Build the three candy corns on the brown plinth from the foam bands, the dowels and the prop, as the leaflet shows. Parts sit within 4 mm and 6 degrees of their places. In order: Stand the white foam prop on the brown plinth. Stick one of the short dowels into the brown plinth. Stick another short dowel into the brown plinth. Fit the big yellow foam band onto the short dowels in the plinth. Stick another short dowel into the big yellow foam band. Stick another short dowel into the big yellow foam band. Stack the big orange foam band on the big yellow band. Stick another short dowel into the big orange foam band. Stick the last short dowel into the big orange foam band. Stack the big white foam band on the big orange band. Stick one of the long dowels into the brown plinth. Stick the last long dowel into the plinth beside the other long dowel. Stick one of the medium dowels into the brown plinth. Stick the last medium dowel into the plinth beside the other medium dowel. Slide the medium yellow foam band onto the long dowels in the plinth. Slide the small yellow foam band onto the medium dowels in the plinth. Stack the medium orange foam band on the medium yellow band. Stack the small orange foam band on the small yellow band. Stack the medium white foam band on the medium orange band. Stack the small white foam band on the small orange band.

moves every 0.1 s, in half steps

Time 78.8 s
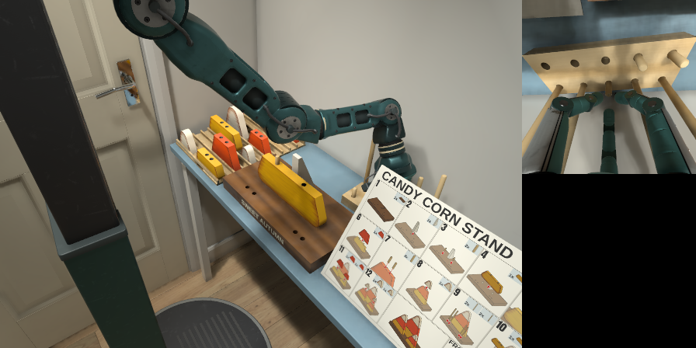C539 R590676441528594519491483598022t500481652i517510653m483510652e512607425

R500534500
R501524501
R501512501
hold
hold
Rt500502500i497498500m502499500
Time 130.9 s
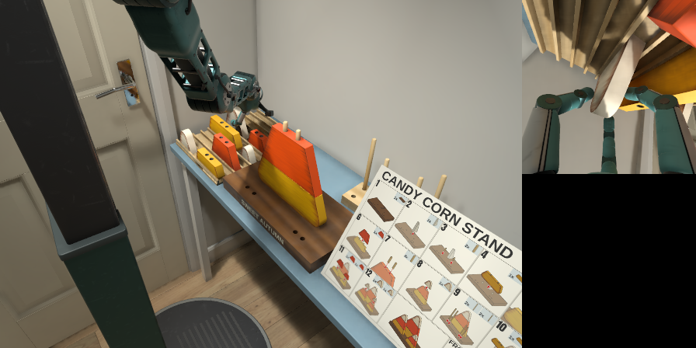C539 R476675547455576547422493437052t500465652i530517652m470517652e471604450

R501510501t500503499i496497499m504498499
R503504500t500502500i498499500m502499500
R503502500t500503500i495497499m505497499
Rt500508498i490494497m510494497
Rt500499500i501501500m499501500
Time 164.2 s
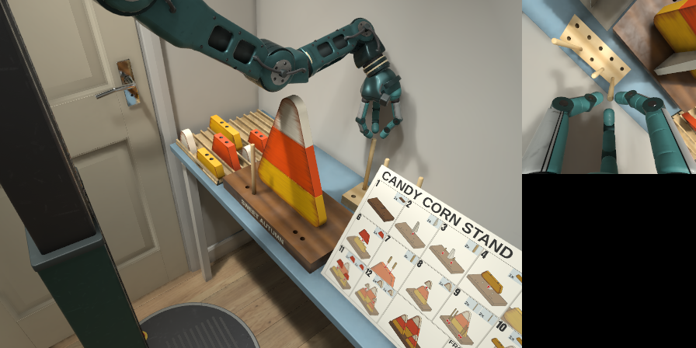C539 R575640461505599487422512562022t500481652i517510652m483510653e505585440

hold
hold
hold
hold
R499522501
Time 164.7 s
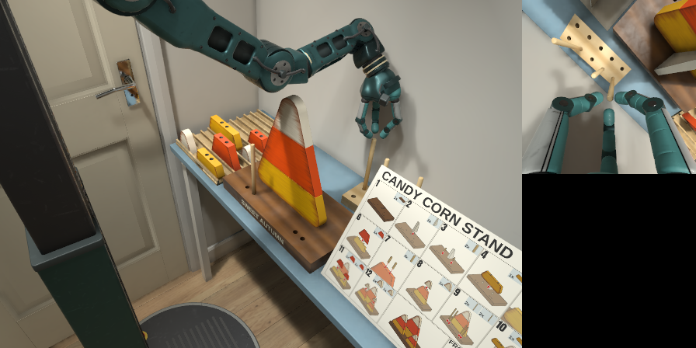C539 R575640461505599487422512562022t500481652i517510652m483510653e505586440

R499542501
R501542501
R501530501
R501516501500500500500
hold
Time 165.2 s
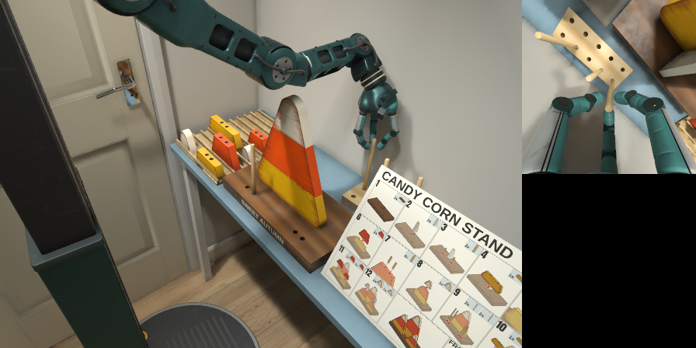C539 R575649461505599487422512562022t500481652i517510652m483510653e505584441

hold
R499500499t500503500i498499500m503499500
Rt500505500i496498500m504497500
Rt500505500i496498500
Rt500505500i496497500m505497500
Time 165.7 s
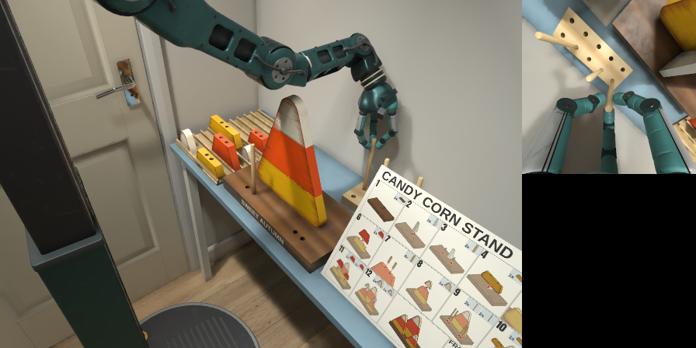C539 R575649461505599487422512562013t500486652i513508653m487508653e505584441

Rt500503499i495497498m505497498
Rt500513493i483490490m517490490
R500498500t500519489i476486483m524486483
R500484500i478487484m522487484
R500468500i477487484m523487484
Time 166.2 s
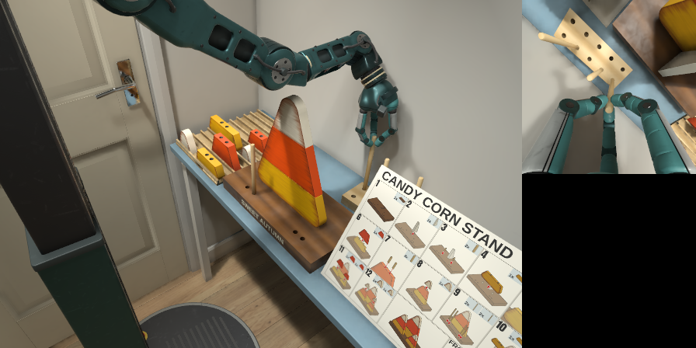C539 R575647461505599487422512562006t500489651i510506651m490506651e505585441

R500464500
R500470500i478487484
R500484500m522487484
R500494500
hold
R500500500
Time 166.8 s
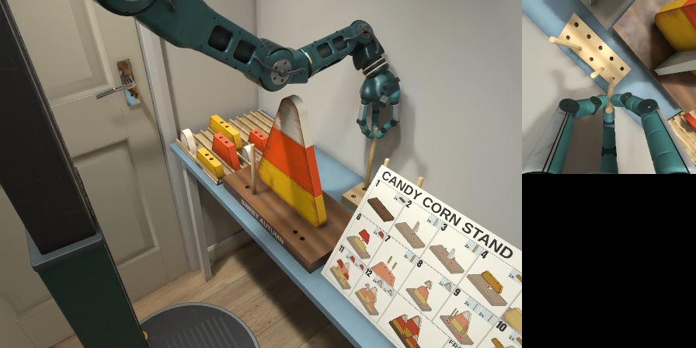C539 R575641461505599487422512562006t500489651i510506651m490506651e505585441

R497498500
R480488504499496499500
R459476509499492499500
R433470514500486500500
R412468522501480501500
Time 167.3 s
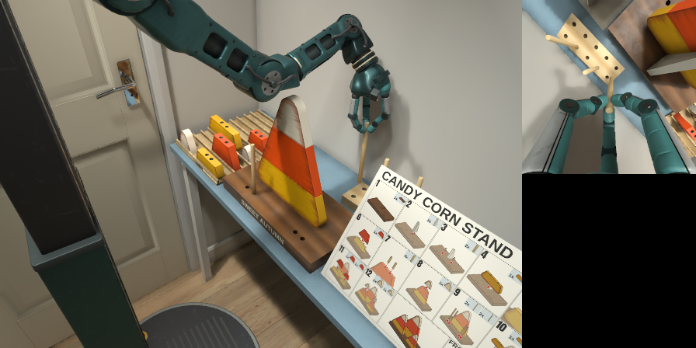C539 R569637463506599487420513558006t500489651i510506651m490506651e498592439

R402472527501476501500
R402476532503474503500
R402482535503470506500
R401486534505466507500
R401488534506464508500
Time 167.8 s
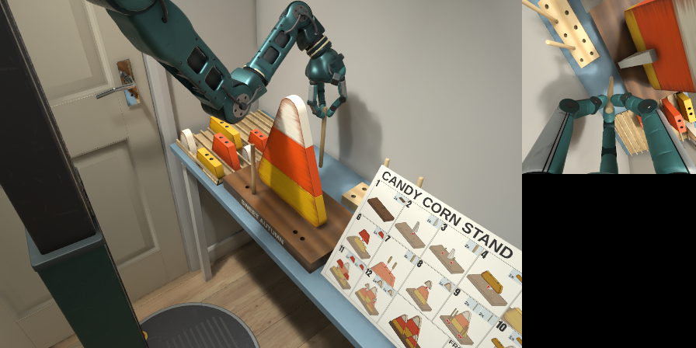C539 R542631471508599491407510536006t500489651i510506651m490506651e481604437

R399488533506462508500
R399492527506460508500
R396494519507456507500
R397498506506450505500
R398500490506448503500
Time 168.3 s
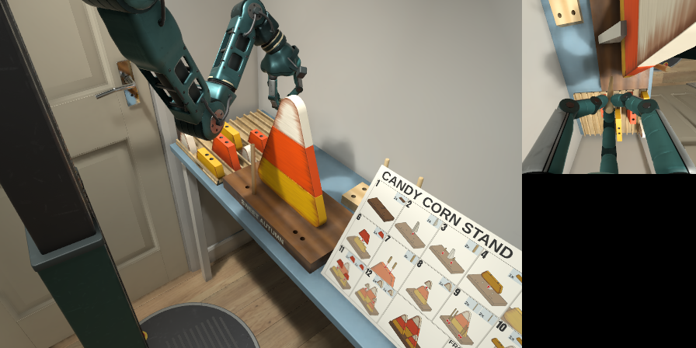C539 R511628478503600500400503493006t500489651i510506651m490506651e467611430

R405506467503448500500
R416514447498450496500
R435528435495458493500
R458542434494470492500
R477546454497482494500
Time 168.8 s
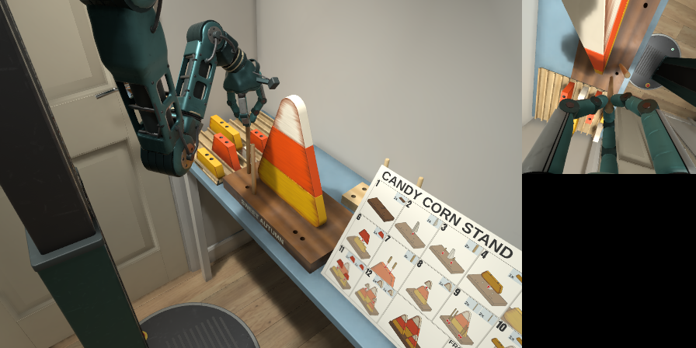C539 R491634464509600500412508453006t500489651i510506651m490506651e453617406

R492540479499492499500
R498524496
hold
hold
R500500500
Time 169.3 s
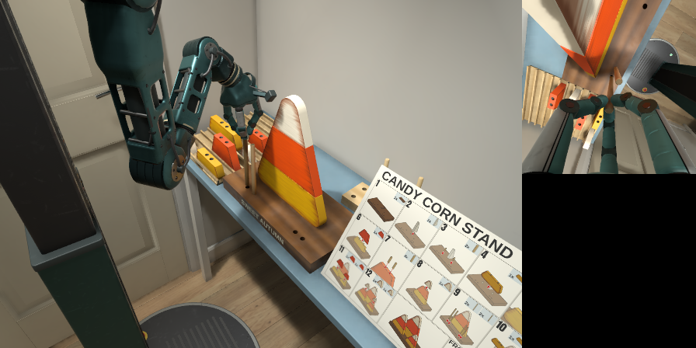C539 R490640462509600500414508450006t500490651i510506651m490506651e450617399

hold
hold
hold
hold
R501500499
R503502497
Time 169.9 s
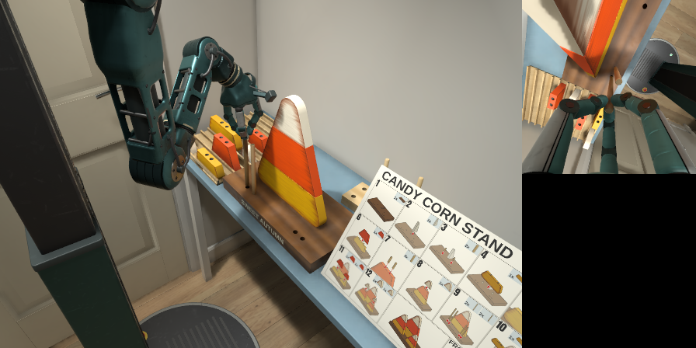C539 R490640462509600500414508450006t500490651i510506651m490506651e450617399

R503506497
R500510497
R499516499
R497518497
R497514497
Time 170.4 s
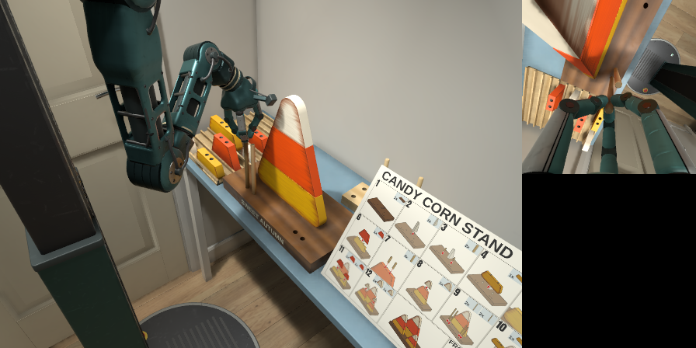C539 R490642461510600501414509450005t500490651i510506651m490506651e450617397

hold
Rt500518490i476486483m524486483
Rm524486482
hold
hold
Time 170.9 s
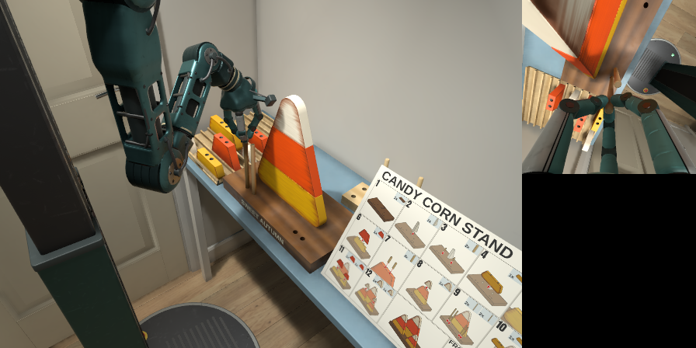C539 R490642461510600501414509450005t500490651i510506651m490506651e450617397

R500504500m524486483
R500496500
R501488501
R501484501t500517490i477487483m523487483
R500488500t500516490i478487484m522487484
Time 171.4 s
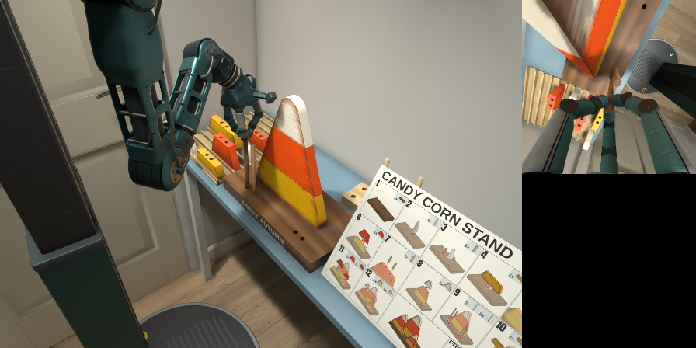C539 R490640461509600500414508450006t500490651i510506651m490506651e450617399

Rt500516491i478488485m521488485
Rt500515491
Ri479488485
hold
hold
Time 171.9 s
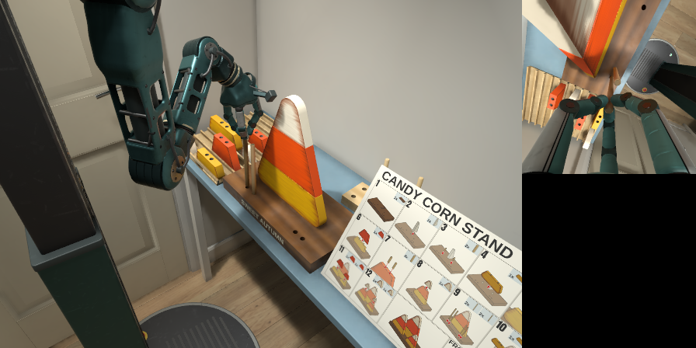C539 R490639461509600500414508450006t500490651i510506651m490506651e450617399

hold
R501502501
R502506504
R502506504
R500504503
R501504501
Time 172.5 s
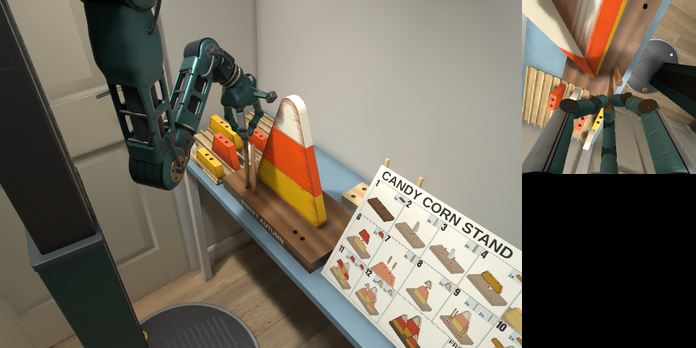C539 R490640462509600500414508450006t500490651i510506651m490506651e450617399

R500506500
R499514499
R497518497
R497512497
Rt500516491i478488485m522488485
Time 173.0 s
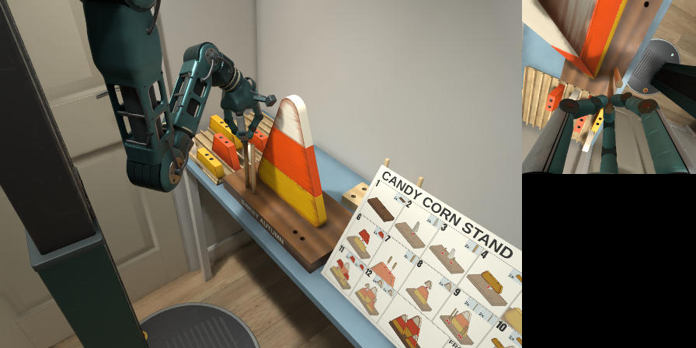C539 R490643462509600500414508450006t500490651i510506651m490506651e450617397

R500508500t500517490i477487483m523487483
hold
hold
hold
R500512497t500518490i476487483m524487483
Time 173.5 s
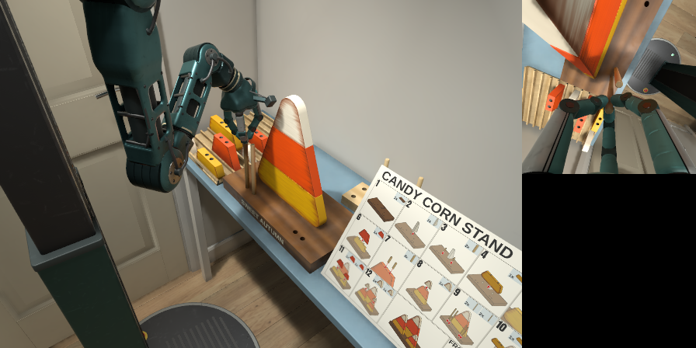C539 R490643462510600501414509450005t500490651i510506651m490506651e450617397

R500518497500500500500
R499520499
R499524499
R499528499
R500532497
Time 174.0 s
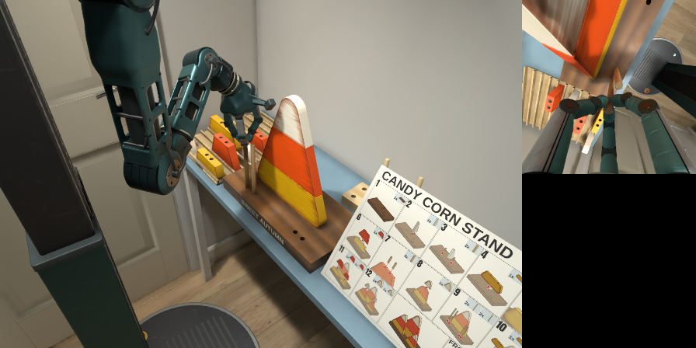C539 R490645461510599501414510450005t500490651i510506651m490506651e449617396

R500532497
R500528497
R500526497
R499524499
hold
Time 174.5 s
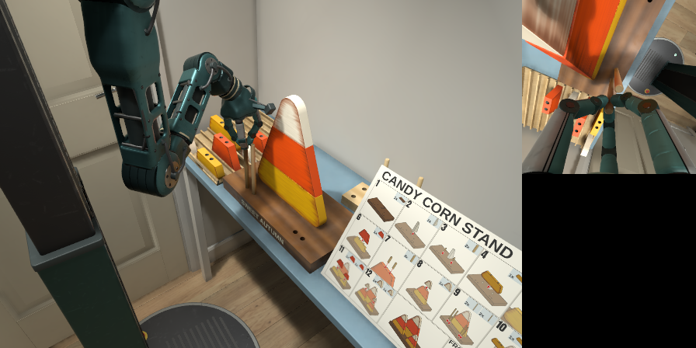C539 R489648461510599502414510450005t500490651i510506651m490506651e449617394

hold
R500518497
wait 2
R503510500
R504504501t500514492i482489488m519489488
R503502503t500505498i493496497m507496497
Rt500499500i501500500m499500500
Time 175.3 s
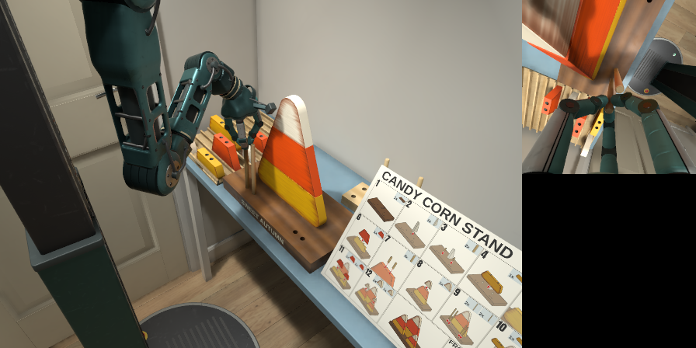C539 R490648462510600501414509450006t500489651i511506651m490506652e449617395

Rt500499500
Rt500498499i501501499m499501499
Rt500498499i501501499m499501499
Rt500497500i502501500m498501500
Rt500498500i502501500m498501500
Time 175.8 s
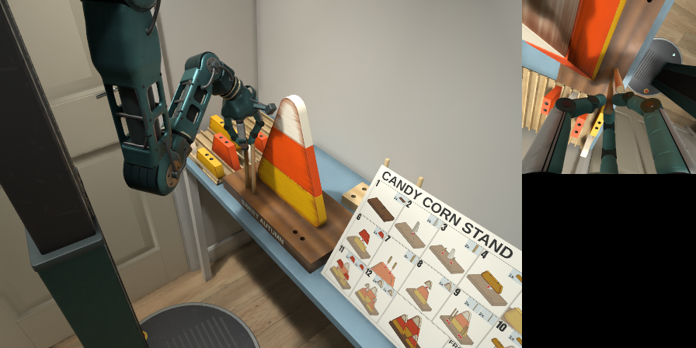C539 R490648462509600500414508450012t500486651i513507651m488507651e449617395

R500496500
R500480500t500498501i501501501m498501501
R501464501t500498501i502501501m498501501
R501462501t500497501m498501501
R500466500
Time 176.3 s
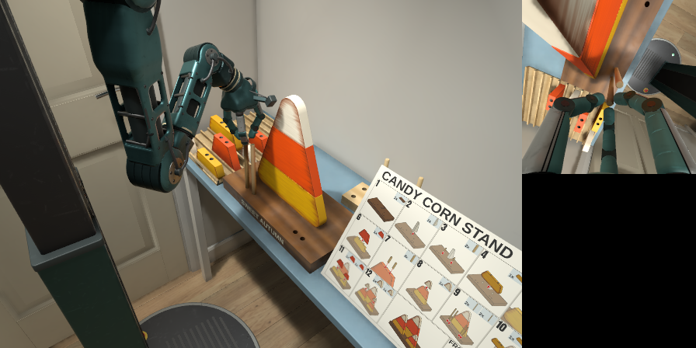C539 R490642462510600501414509450018t500483652i515509652m485509652e450617398

R500480500
hold
hold
R500500500
hold
R500500500
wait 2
R506478505500502500500
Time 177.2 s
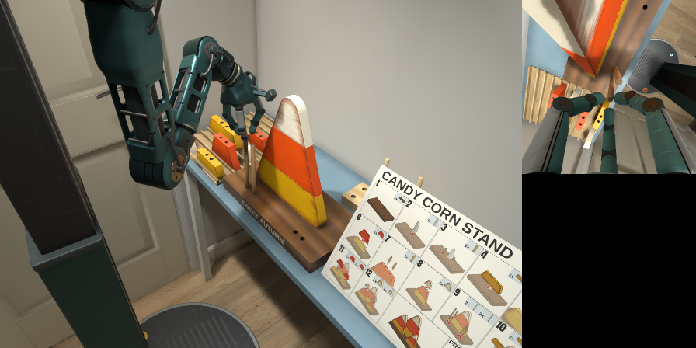C539 R490639462509600500414508450020t500481652i516509652m485509652e450617399

R516456515500504500500
R538444530501508499500
R557440541501510499500
R576446545503514500500
R588456540503516500500
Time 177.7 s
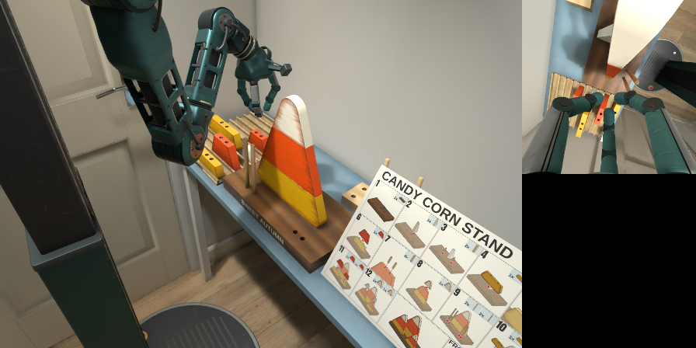C539 R499626469510599501411510456020t500481652i516509652m485509652e460615419

R596470528503516500500
R601482517503516500500t500499500i501501500m499501500
R602494504506516500500
R603504494506516500500
R601514482504516498500
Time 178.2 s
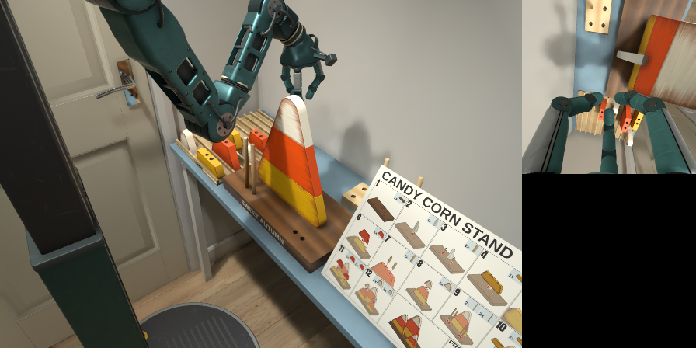C539 R529621474509600503404510472022t500481652i516510652m484509652e475609429

R599520472504514498500
R598526465503512500500
R593530458503512500500
R589534454503512500500
R587536450503512500500
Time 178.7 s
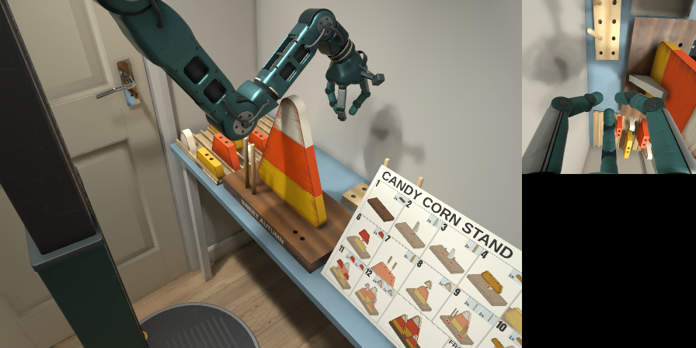C539 R556628464508600504402509484022t500481652i517510652m483510652e487605426

R583534446503510500500
R580536443503510500500
R580536440501510501500
R580536440501510501500
R578536439501512501500
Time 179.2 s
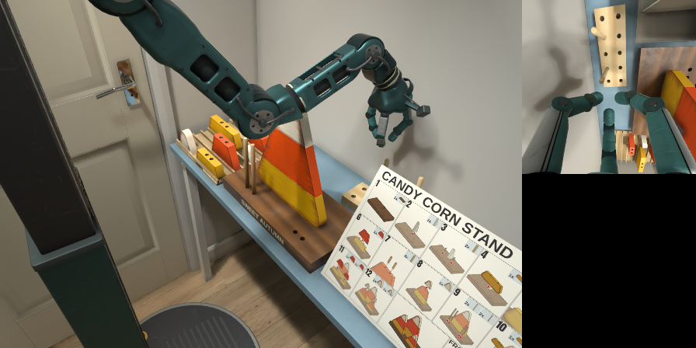C539 R579638448506600506400507494022t500481652i517510652m483510652e499600420

R575536439500512500500
R573536442500510500500
R566536446499508501500
R548534460499506501500
R529528478500504500500
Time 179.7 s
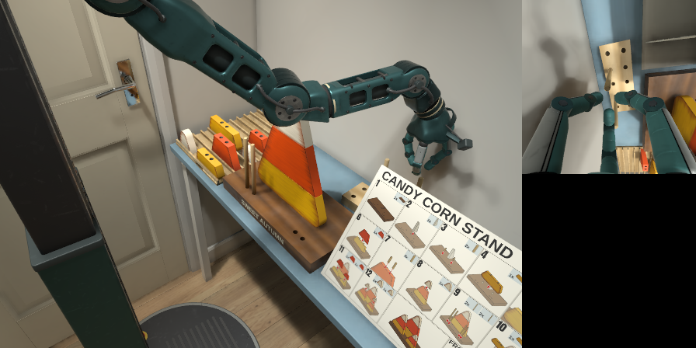C539 R597647433504600505400504503022t500481652i517510652m483510652e512590415

R511516491
R501504499500502497500
hold
hold
R501500501
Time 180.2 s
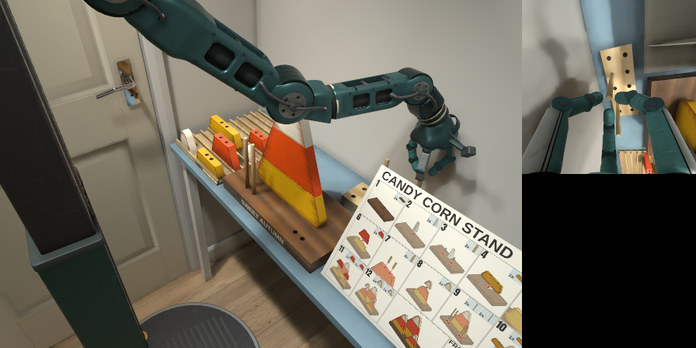C539 R598649432505600505400505505022t500481652i517510652m483510652e513589415

hold
hold
hold
R499520501
R500540503499500499500
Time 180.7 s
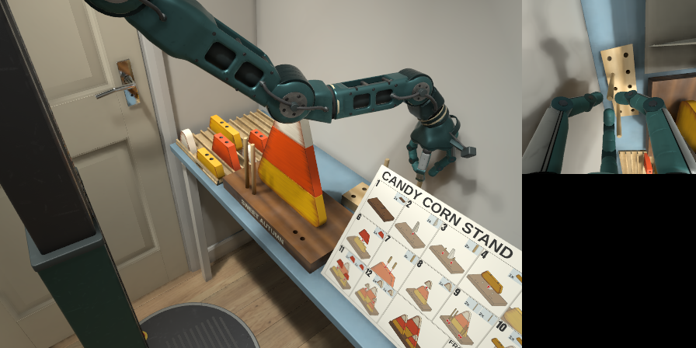C539 R598651432505600505400505505022t500481652i517510652m483510652e514588415

R501542501
R501532501
R500516500
R500504500
hold
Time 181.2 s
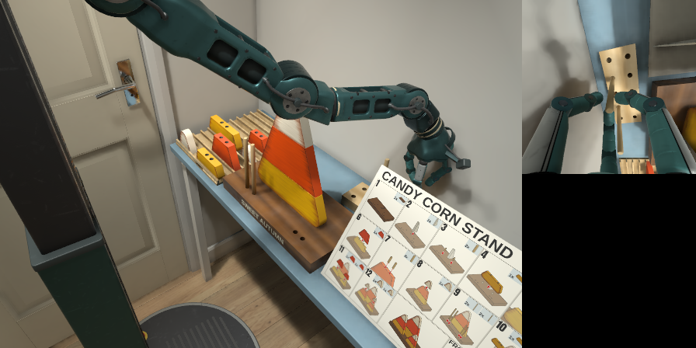C539 R599658432506600504400506505022t500481652i517510652m483510652e515587416

Rt500502500i499499500m502499500
Rt500504500i497498500m504498500
Rt500504500
Rt500504500i497498500m504498500
Rt500504500i496498500m504498500
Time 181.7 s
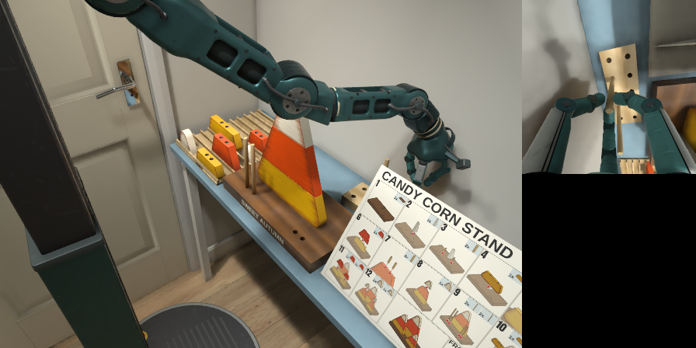C539 R599658432506600504400506505014t500485652i514508652m487507652e515587416

hold
Rt500503499i496498498m505497498
Rt500512493i485491490m516491489
R500498500t500520488i475486482m525486481
R500484500
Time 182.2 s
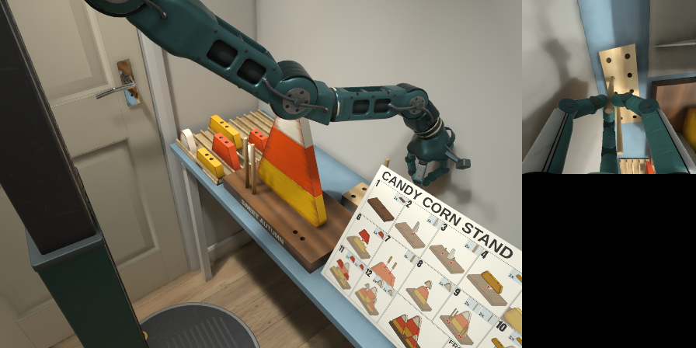C539 R598658432506600504400506505006t500489651i510506651m491505651e515587416

R500468500t500521487i474485480m526485480
R500464500i473485479m526485479
R499470501
R499484501
hold
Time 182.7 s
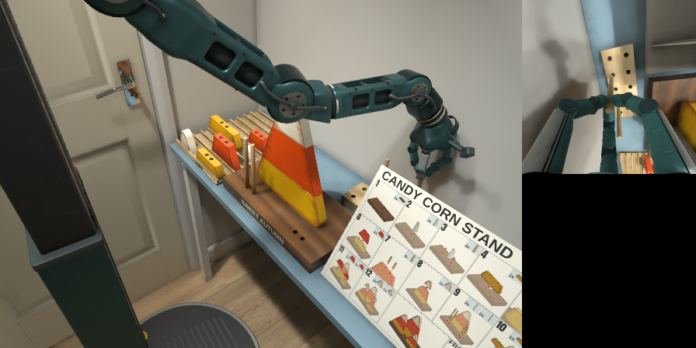C539 R598651432506600504400506505005t500489651i510506651m491505651e513589415

hold
hold
R482488502499500501500
R459476506497502500500
R432470506494504500500
R412468504493504502500
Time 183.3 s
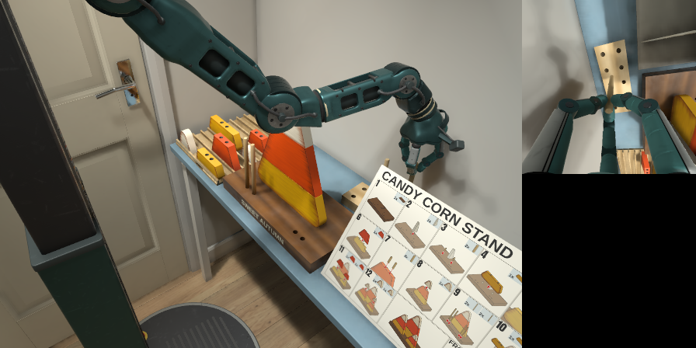C539 R590647433506600502400506506005t500489651i510506651m491505651e506596416

R402470494494506503500t500522486i473484479
R402474483496506502500
R404478472496508502500
R405482464496510502500
R406486457496512502500
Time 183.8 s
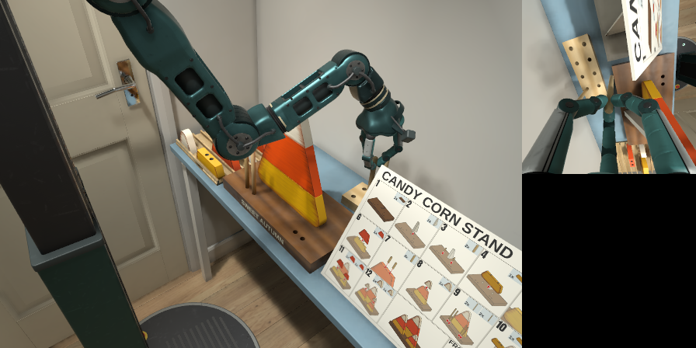C539 R564639427506600498401507513005t500489651i510506651m491505651e485609412

R408490456497512503500
R407494453499514501500
R405498456501518501500
R402504467504522501500
R403512481504522501500
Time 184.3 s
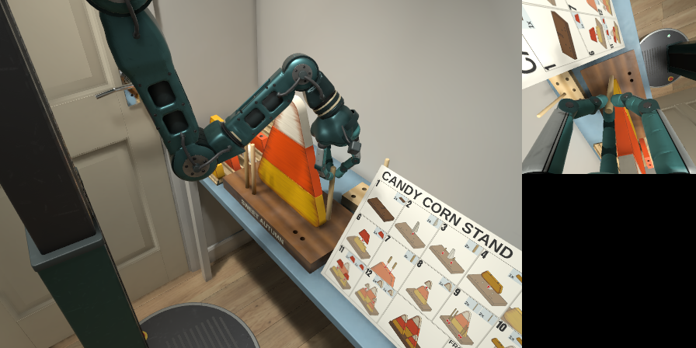C539 R540638417506600497404507526005t500489651i510506651m491505651e464616405

R411530497504520501500
R428544510504518501500
R457548512504512501500
R483542506
R496524502
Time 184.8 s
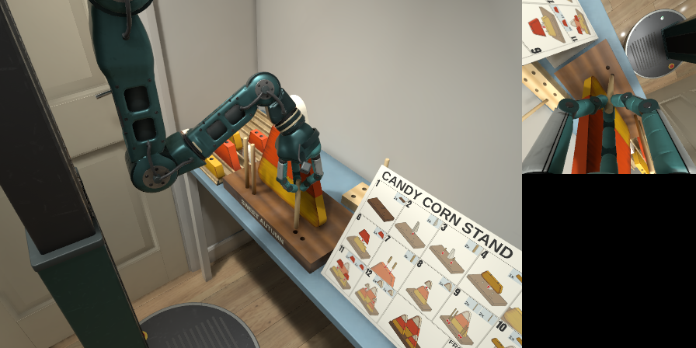C539 R522648417506600501409505541005t500489651i510506651m491505651e447617399

hold
hold
R500500500
hold
hold
hold
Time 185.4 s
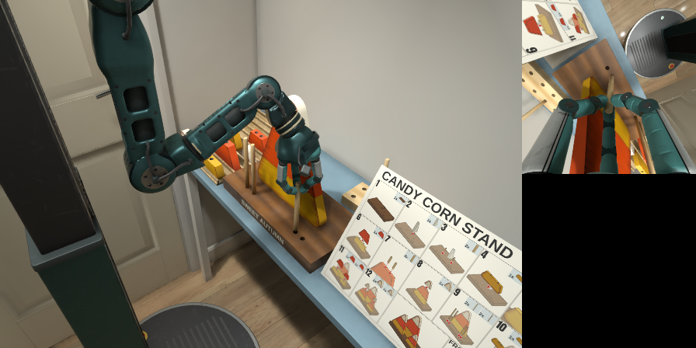C539 R522649417506600501409505541005t500489651i510506651m491505651e447617399

R500504500
R499506501i473483478
R497508500
R497510500
R497516500
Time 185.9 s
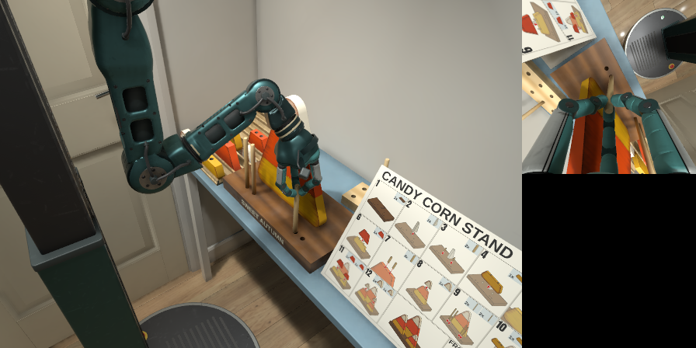C539 R521651418506600501409505540005t500489651i510506651m491505651e446617398

R497518500
R499512499i473483478
Rt500523485i473483477m527484478
Ri472482477
Ri472482476m528484477
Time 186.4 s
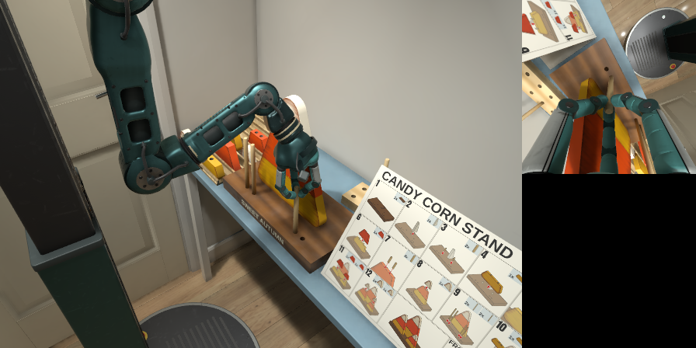C539 R521652417506600501409505541005t500489651i510506650m491505651e445617398

Rt500524484i471482476
R499508501i471482476
Ri471482475
R501504501i471482475m529483476
R503502500t500519489i477485483m523487484
R503502500t500507496i491495495m508495495
R503502500t500499500i501500500m499500500
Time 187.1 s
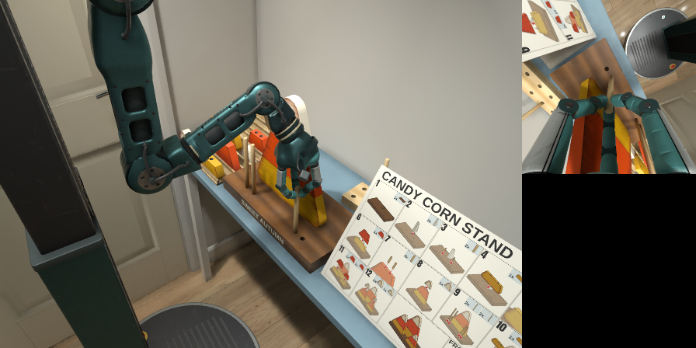C539 R521652418506600501409505541006t500489651i511506651m491505651e445617398

Rt500499500
R500502500t500499500i501501500m499501500
Rt500498500i501501500m499501500
hold
Rt500499499
R500496500
